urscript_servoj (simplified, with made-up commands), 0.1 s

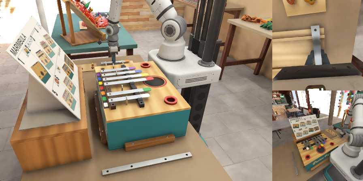R joints 48 40 126 0 13 -44, 335 -307 21, 0 0 -100, -7 -100 0, 23. Torso joints 485. Base. Camera 593 983 609, -27 -80 -53, -95 31 1
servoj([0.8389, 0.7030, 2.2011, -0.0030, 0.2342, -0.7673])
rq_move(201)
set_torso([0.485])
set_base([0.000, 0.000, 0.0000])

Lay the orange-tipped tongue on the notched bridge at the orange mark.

servoj([0.8388, 0.6672, 2.2080, -0.0028, 0.2630, -0.7671])
rq_move(255)
set_base([0.000, 0.000, 0.0001])
